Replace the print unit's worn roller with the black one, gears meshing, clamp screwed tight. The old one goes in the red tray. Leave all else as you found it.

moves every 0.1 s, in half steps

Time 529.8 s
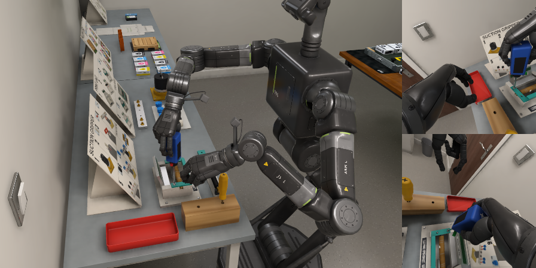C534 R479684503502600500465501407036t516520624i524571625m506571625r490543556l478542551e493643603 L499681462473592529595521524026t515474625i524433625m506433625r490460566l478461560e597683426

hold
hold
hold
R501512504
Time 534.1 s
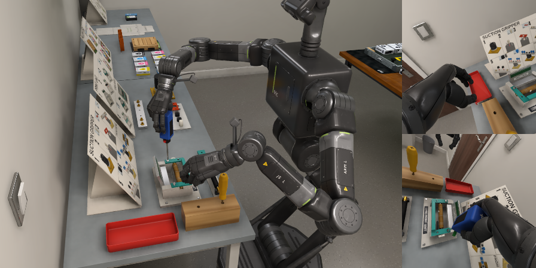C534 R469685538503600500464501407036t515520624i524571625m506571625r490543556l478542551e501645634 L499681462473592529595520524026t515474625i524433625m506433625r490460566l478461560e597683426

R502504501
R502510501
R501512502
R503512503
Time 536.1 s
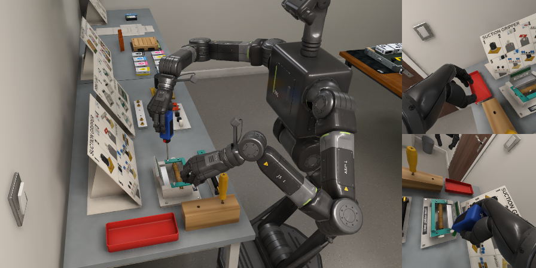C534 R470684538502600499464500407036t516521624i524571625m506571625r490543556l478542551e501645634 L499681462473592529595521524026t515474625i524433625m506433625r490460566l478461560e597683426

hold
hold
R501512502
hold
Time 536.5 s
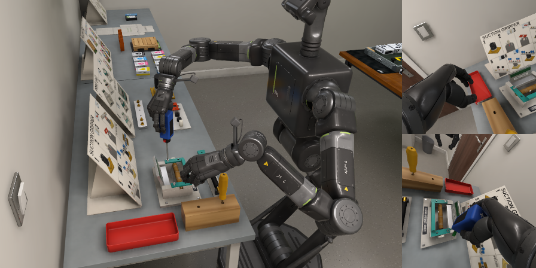C534 R470684538502600499464500407036t516521624i524571625m506571625r490543556l478542551e501645634 L499681462473592529595521524026t515474625i524433625m506433625r490460566l478461560e597683426

hold
hold
hold
hold
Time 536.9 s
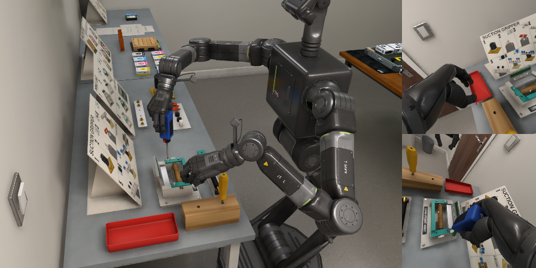C534 R469684538502600499464500407036t516521624i524571625m506571625r490543556l478542551e501645634 L499681462473592529595521524026t515474625i524433625m506433625r490460566l478461560e597683426

hold
hold
hold
Rt503539486
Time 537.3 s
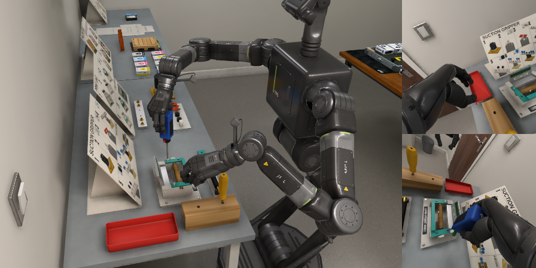C534 R470684538502600499464500407036t516521624i524571625m506571625r490543556l478542551e501645634 L499681462473592529595521524026t515474625i524433625m506433625r490460566l478461560e597683426

hold
hold
hold
hold
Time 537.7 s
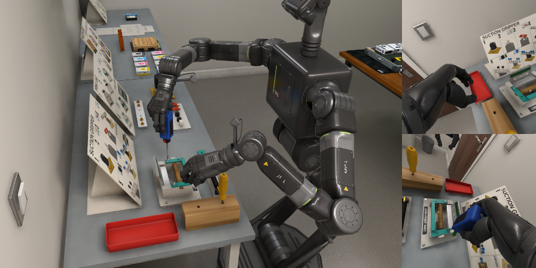C534 R470684538502600499464500407036t516521624i524571625m506571625r490543556l478542551e501645634 L499681462473592529595521524026t515474625i524433625m506433625r490460566l478461560e597683426

hold
hold
R501510504
R501506504
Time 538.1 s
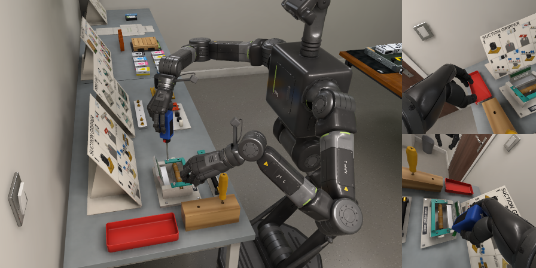C534 R470684538502600499464500407036t516520624i524571625m506571625r490543556l478542551e501645634 L499681462473592529595521524026t515474625i524433625m506433625r490460566l478461560e597683426

R501500502 L498500506
R501494502 L496508522499500498500
R501488502 L492518546497500495500
R501472502 L490530572496498493500
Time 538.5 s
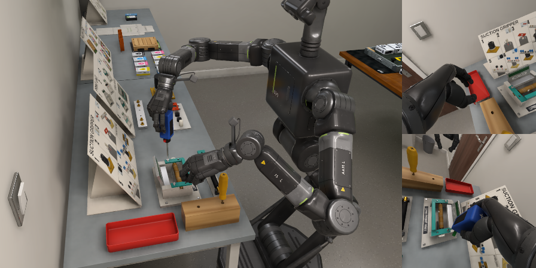C534 R470684538503600500464501407036t516520624i524571625m506571625r490543556l478542551e501645634 L498683466474592528595519524026t515474625i524433625m506433625r490460566l478461560e594685428

R501454504 L487538592494496490500
R501434519496504499500 L487542600494496490500
R500424541494510500500 L486544602494496490500
R499442574491518502500 L486544602495498488500
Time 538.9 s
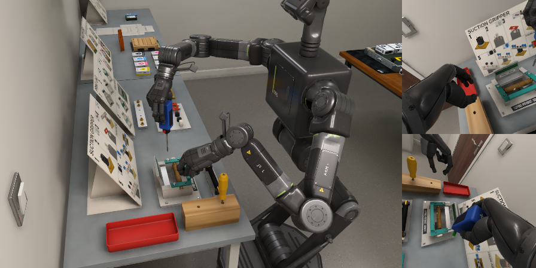C534 R469673541503600498462499408036t516520624i524571625m506571625r490543556l478542551e502641637 L495691484480595524596514526026t515474625i524433625m506433625r490460566l478461560e581692438

R501468601487522501500 L486544604495498488500
R500490618486526498500e574500606 L486542602497498489500
R499496622485528500500e586498605 L486544602496496491500
R500500620485528500500e593496596 L484546601495496488500
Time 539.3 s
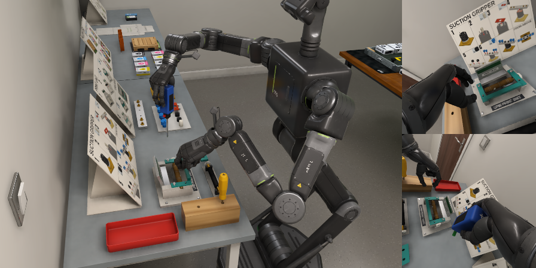C534 R469669563501599488446490416036t516520624i524571625m506571625r490543556l478542551e515640657 L492701504487597521596506527026t515474625i524433625m506433625r490460566l478461560e569698452

R500500618485528500500 L485546597494496490500
R499498617485528500500 L488552586496498491500
R499496615485528500500 L490554570498498493500
R501498614487526501500 L496552540
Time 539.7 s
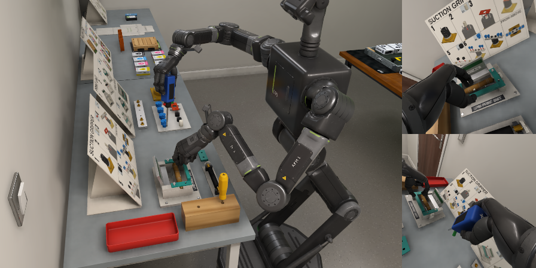C534 R468670586497597478431482430036t516520624i524571625m506571625r490543556l478542551e536639673 L490711522494598518596501529026t515474625i524433625m506433625r490460566l478461560e562702467

R501498614487526501500 L500544516
R501498616485528500500 L502526501500500500500
R501498614485528500500
R500500612486526498500 L501500498
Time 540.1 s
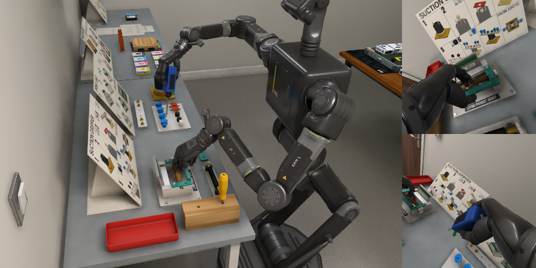C534 R468670609492595469420475446036t516520624i524571625m506571625r490543556l478542551e555633680 L489717524494598517596500529026t515474625i524433625m506433625r490460566l478461560e564703468

R500500605488524499500
R499500582492520500500
R500498558494514500500
R499496527
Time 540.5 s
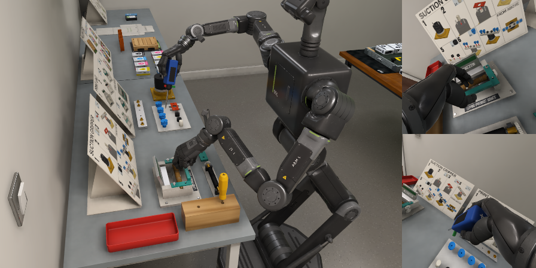C534 R468671626487592464413472459036t515520624i524571625m506571625r490543556l478542551e566630682 L489717524494598517596501529026t515474625i524433625m506433625r490460566l478461560e564704468

R500496508500504500500
hold
R501496496500500500500
R501496498
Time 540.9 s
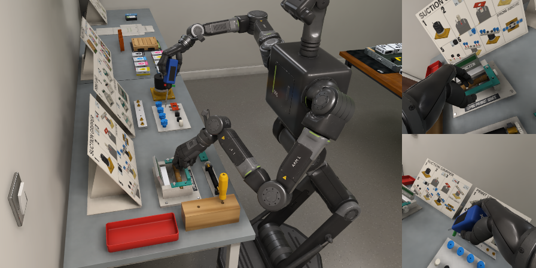C534 R467671628486592464413472461036t515520624i524571625m506571625r490543556l478542551e567629682 L489717524494598518596501529026t515474625i524433625m506433625r490460566l478461560e564704468

hold
hold
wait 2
R500496494 L502498494
R500496492 L500498494
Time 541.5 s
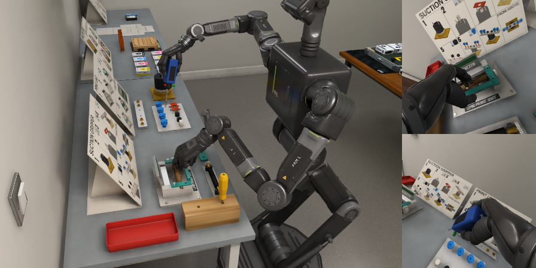C534 R467671628487592463413472460036t515520624i524571625m506571625r490543556l478542551e567629682 L489717524494598518596501529026t515474625i524433625m506433625r490460566l478461560e564704468

L500500494
hold
hold
hold
L502508501
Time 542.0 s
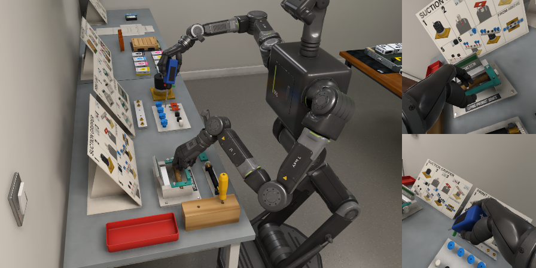C534 R467671627487592463413472460036t515520624i524571625m506571625r490543556l478542551e567629682 L489717524494598518596501529026t515474625i524433625m506433625r490460566l478461560e564703468

L502518501502500499500t500495500i500503500m500503500
L502524501t500493500i500505500m500505500
L501522498i500505500m500505500
L501512498t500494500i500505500m500505500
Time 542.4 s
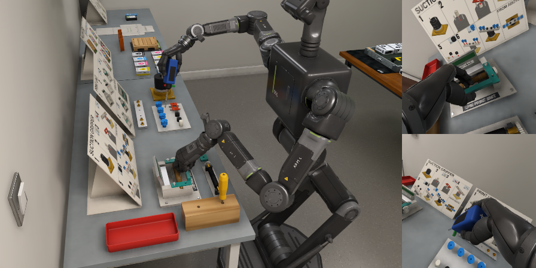C534 R467671627487592463413472460036t515520624i524571625m506571625r490543556l478542551e567629682 L489722524495598518596500529016t515468625i524437625m506437625r490460566l478461560e566705468

Lt500495500i500505500m500505500
Lt500494500i500505500m500505500
Lt500500499i500506500m500500499
Lt500495498i500502499m500502499
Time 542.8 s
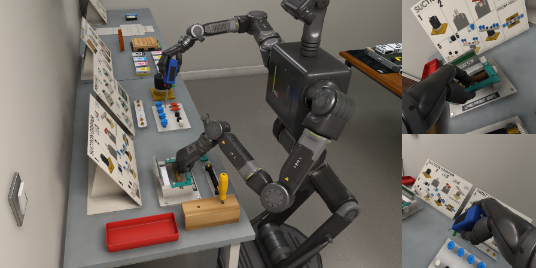C534 R467671627487592463413472460036t515520624i524571625m506571625r490543556l478542551e567629682 L489722524495598518596500529010t515466625i524441626m506440626r490460566l478461560e566705468

Lt500490496i499503498m500504498r500500498l501500498
Lt501485496i499504498m500506498r500500497
L501496498t501486496i499505498r500500497l501500497
L501492498r500500497
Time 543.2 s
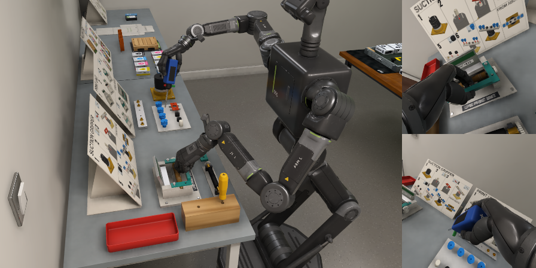C534 R467671627487592463413472460036t515520624i524571625m506571625r490543556l478542551e567629682 L490722524495598518596500529009t515464625i524441625m506440625r490460563l479461557e566705468

L501488498t501488496i499506498r500500497l501500497
L501486498r500500497
L501484498
L501484498r500499497l500500498
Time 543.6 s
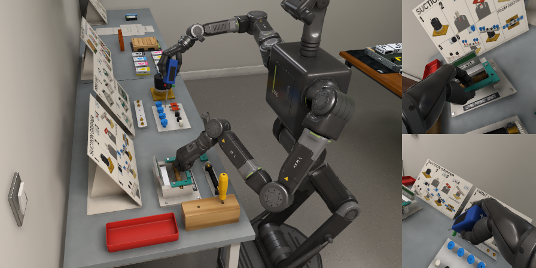C534 R467671627487592463413472460036t515520624i524571625m506571625r490543556l478542551e567629682 L490720524495598518596500529009t515464624i524441625m506440626r490460560l480461555e565704468

hold
hold
L501498498r499499498l500499499
hold
hold
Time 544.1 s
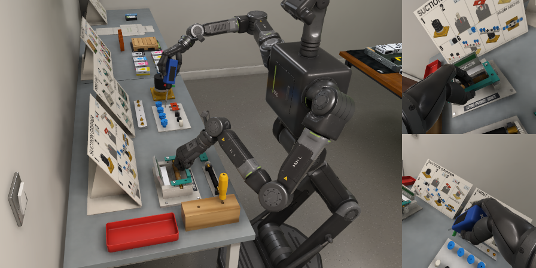C534 R467671627487592463413472460036t515520624i524571625m506571625r490543556l478542551e567629682 L490719524495598518596500529009t515464624i524441625m506440626r490459557l479460552e565704468

L499474502m499507497r500499499l500499499
L496452514500502500500e461476500
Re500508500 L490452547499506502500e441466514
L485470581498512501500e440470540
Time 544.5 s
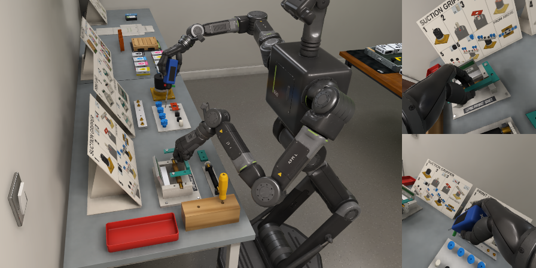C534 R467671627487592463413472460036t515520624i524571625m506571625r490543556l478542551e567630682 L488712530495598518596500527009t515464624i524441625m506440625r490458556l478459551e558700469

L481488605498514501500e449482569
L479496612499516504500e457486580
L479502614499516504500e462484577
L481502615499516504500e450464564
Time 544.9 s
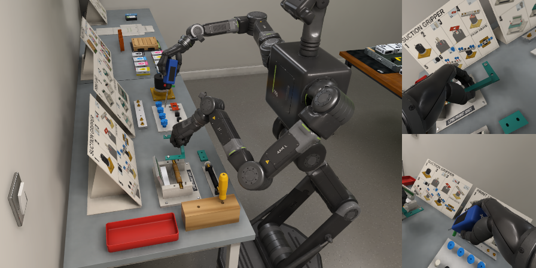C534 R467671627487592463413472460036t515520624i524571625m506571625r490543556l478542551e567630682 L484711553495598517599502516008t515464624i524441625m506440625r490458556l478459551e549697483

L481502613499516504500e437444552
L480506608499516504500e434432547
L481526598501514502500e445434546
L485550583501512502500e458442541
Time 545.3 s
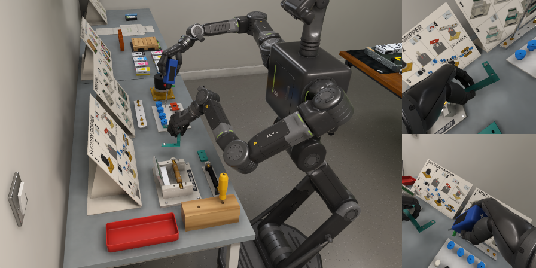C534 R467671627487592463413472460036t515520624i524571625m506571625r490543556l478542551e567630682 L480715574495598517600504506009t515464624i524441625m506440625r490458556l478459551e537685493

L492578547e474464522
L498594516e495494511
Rm499482494 L501584498e511516507
L502564494e514520508
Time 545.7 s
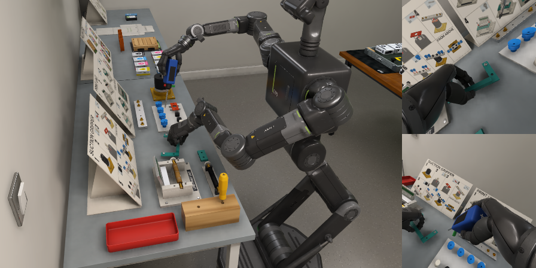C534 R467671627487592464413472460036t515520624i524571625m506571625r490543556l478542551e567630682 L479732578495598517600505504008t515464624i524441625m506440625r490458556l478459551e535682496

L503542497
L502526499t501491497i499505498m500505498r500499500l500499500
L502514501t500497499i500502499m500502499l500499500
Lt500501500i500499500m500499500r500501500l500501500
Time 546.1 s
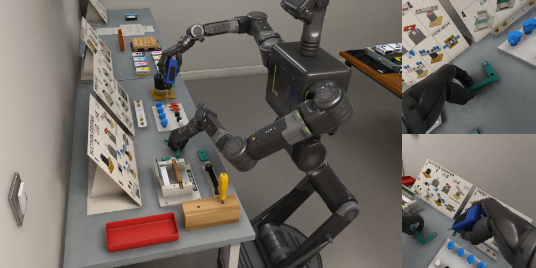C534 R467671627487592463413472460036t515520624i524571625m506571625r490543556l478542551e567630682 L479737579495598517600505504010t515465625i524441625m506440625r490457556l478458551e537685497

L501500496t500501500i500498500m500498500r500501500l500501500
L501500496t500501500i500498500m500498500
Lt500502500i500497500m500497500
Lt500506500i500495500m500494500r500500501l501500501
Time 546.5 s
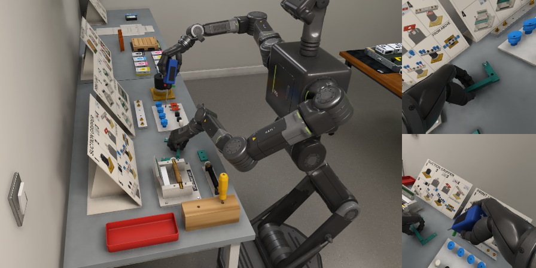C534 R467671627487592463413472460036t515520624i524571625m506571625r490543556l478542551e567630682 L479737578495598517600505504014t515467625i524437625m506438625r490458556l478459551e537685497

Lt500513500i500490500m500487500r500502503l501502503
Lt500514499i500492500m500487500r500501506l501501505
Lt500513499m500493500
Lm500501500r500500503l500500502
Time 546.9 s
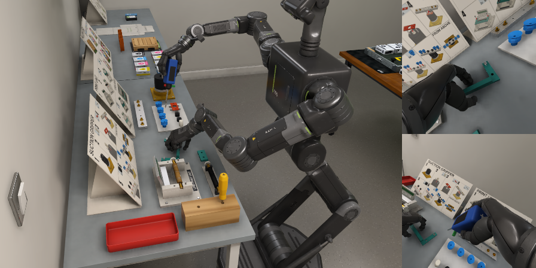C534 R467671627487592463413472460036t515520624i524571625m506571625r490543556l478542551e567630682 L479737578495598517600505504039t515481624i524429625m506425625r490459562l479460556e537685497

L502486499r500500502l500500502
L502464499t500501500i499501500m501500500r500500504l500501503
L501436498t500493500i499503499m500500499r500500502l501500502
L501410498t500488499i499505499m500502499r500500499l501499499e467452491
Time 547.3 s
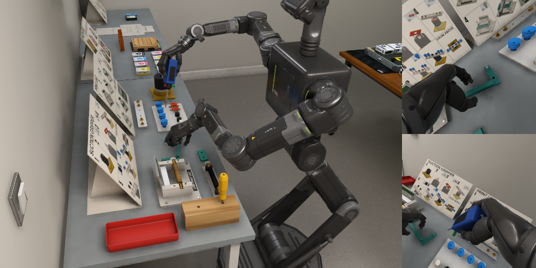C534 R467671627487592463413472460036t515520624i524571625m506571625r490543556l478542551e567630682 L479729578495598517600505504036t515479623i523431625m506427625r490460565l479461559e536683496

L501396490498498501500t500496501i500499500m500502500r500500501l500500501e458434485
L502396476495496503500i500499501
L504414452490492508500i501497501m500500501
L505438423484488512500
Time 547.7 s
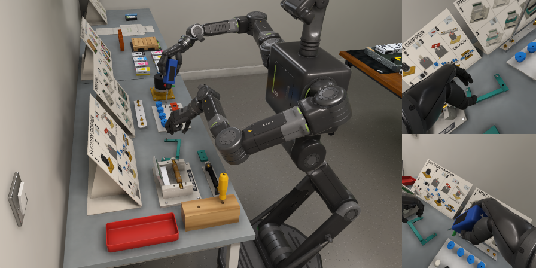C534 R467671627487592463413472460036t515520624i524571625m506571625r490543556l478542551e567630682 L479711572490599512599509508034t515477624i524430626m506428625r490460566l478461560e530673491

L508466405479484515500i500499500
L509488395479482515500
L507498392479482517500
L508504390477482517500
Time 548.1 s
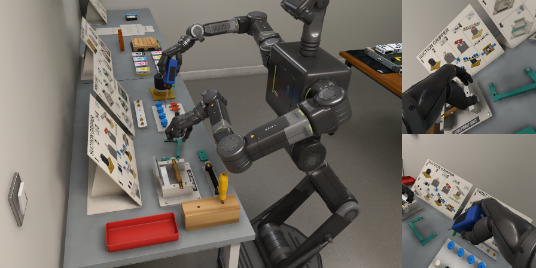C534 R467671627487592463413472460036t515520624i524571625m506571625r490543556l478542551e567630682 L480708551478598497596522517034t515478624i524429625m506428625r490460566l478461560e530672480

L507504392477482517500
L507504392477482517500e512494447
L508512399479484517500e513494452
L507524409479484515500e515500458
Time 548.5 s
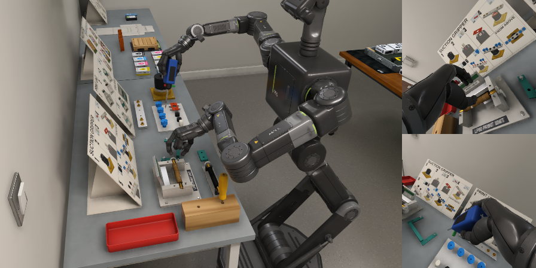C534 R467671627487592463413472460036t515520624i524571625m506571625r490543556l478542551e567630682 L481710530468593480590536524034t515478624i524429625m506428625r490460566l478461560e533671468

L507534434485488511500e515510473
L503538464e511514490
L502532486
hold
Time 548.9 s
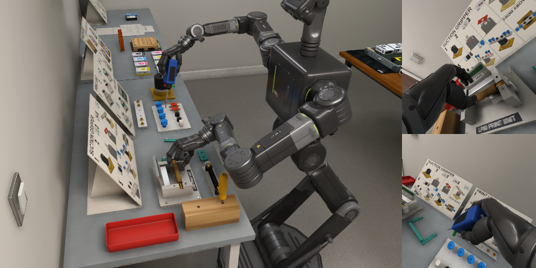C534 R467671627487592463413472460036t515520624i524571625m506571625r490543556l478542551e567631682 L482716523466590474588540525034t515478624i524429625m506428625r490460566l478461560e536673464

hold
hold
L501514498
L501530498
L502538501
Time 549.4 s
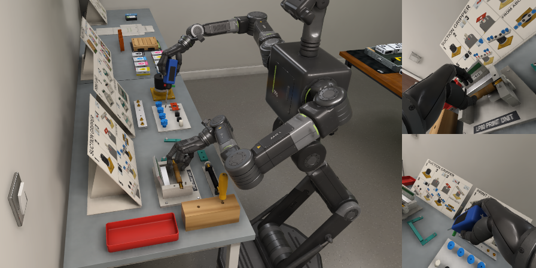C534 R467671627487592463413472460036t515520624i524571625m506571625r490543556l478542551e567630682 L481719523466590474588540525034t515478624i524429625m506428625r490460566l478461560e537675465

L502536501t500497500i500503500m500503500
L502532499t500495500i500505500m500505500
L501524498t500495500i500505500m500505500
L501512498t500495500i500505500m500505500
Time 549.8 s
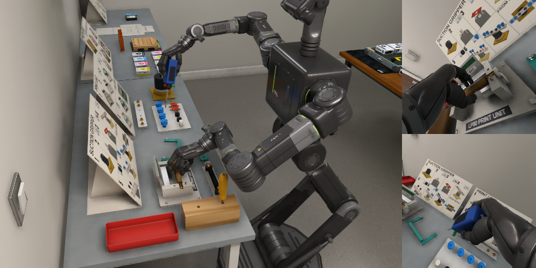C534 R467671627487592463413472460036t515520624i524571625m506571625r490543556l478542551e567630682 L482726523466590474588540525025t515473624i524433626m506433625r490460566l478461560e538678466

L502504499t500496500i500505500m500505500
Lt500496500i500505500m500505500
Lt500496500i500506500m500503500
Lt499500500i500501500m500501500
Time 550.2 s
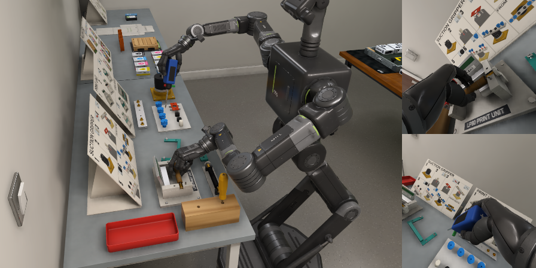C534 R467671627487592463413472460036t515520624i524571625m506571625r490543556l478542551e567630682 L482727523466590474588540525017t515470625i524438626m506437626r490460566l478461560e538679466

Lt500495498i499503498m500504498r500500499l501500499
Lt501489496i499506497m500506497r500500497l501500497
L501492498t501486496i499508498m500508497e495492505
L501478498i499507498r500500497l501500497e491486502
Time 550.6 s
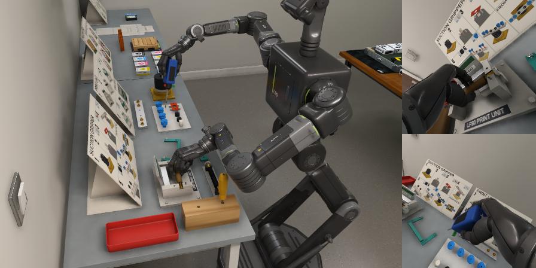C534 R467671627487592463413472460036t515520624i524571625m506571625r490543556l478542551e567630682 L482727523466590474588540525015t515468624i524439625m506438625r490460564l479461557e538678466

L501456498r500500497l501500497e488480499
L502436499m499506497e487474495
L499414489500504500500t501486496r500500497l500500498e487460480
L494402476498514499500e490446458
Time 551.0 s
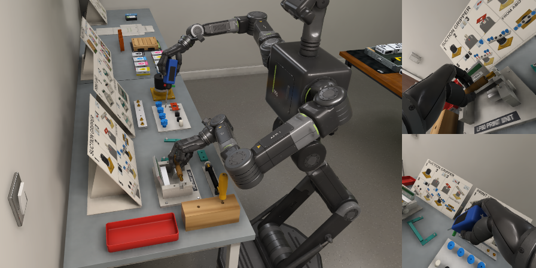C534 R467671627487592463413472460036t515520624i524571625m506571625r490543556l478542551e567630682 L482715523466590474588540525015t515469624i523439625m506438625r491460560l479461554e536673463

L487408455499524498500r500499497l500499498e504438429
L484432442499532496500e521436410
L480458433499538496500
L479478430499540496500m500506498r499499498l500499499
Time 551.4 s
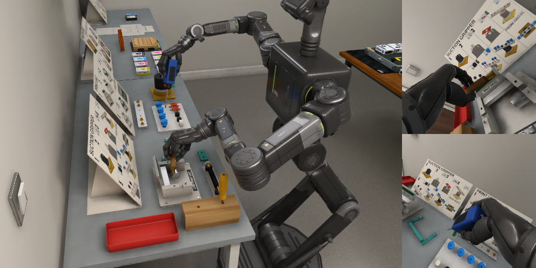C534 R467671627487592463413472460036t515520624i524571625m506571625r490543556l478542551e567630682 L478701513463591480592538506015t515469624i523439625m506438625r491459558l479460552e540661447

L479492430497540495500
L481500431497540495500
L481502431499542496500r500498499l500499499
L479504430499542496500e561456439
